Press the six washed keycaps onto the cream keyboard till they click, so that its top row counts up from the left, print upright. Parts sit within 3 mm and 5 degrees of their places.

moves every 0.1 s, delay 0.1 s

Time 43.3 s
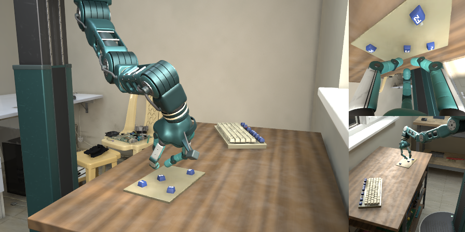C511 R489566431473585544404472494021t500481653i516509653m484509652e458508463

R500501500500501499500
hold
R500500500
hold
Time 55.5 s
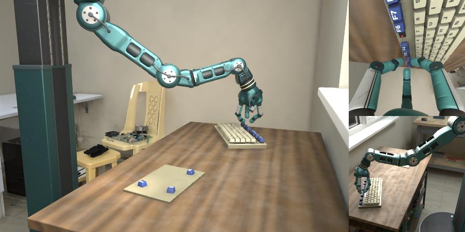C511 R575563556505587550418475552021t500482653i516509652m484509653e492516532

hold
hold
hold
hold
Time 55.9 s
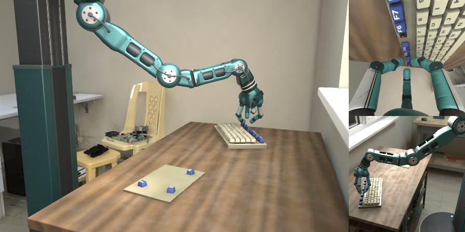C511 R575563556505586551418474552021t500482653i516509652m484509653e492516532

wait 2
R500502500500499500500
R500504500500497500500
R500507500
R500509500500499500500
R499508500
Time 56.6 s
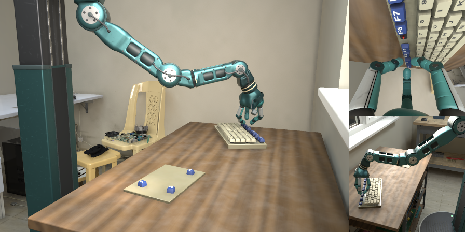C511 R575564556504586551417474549021t500482653i516509652m484509653e493515532

R500505500
hold
hold
Rt500503500i498499500m503498500
